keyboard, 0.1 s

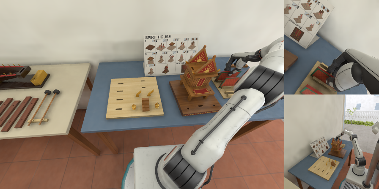R 625 537 642, -1 100 0, -8 0 100, 2, tips 21 53 177, 34 76 179, 8 77 178, -14 58 85, -30 58 76. Base. Head -4 51. Camera 615, 0 78 63, 100 0 0

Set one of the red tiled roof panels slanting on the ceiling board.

> r6 x2
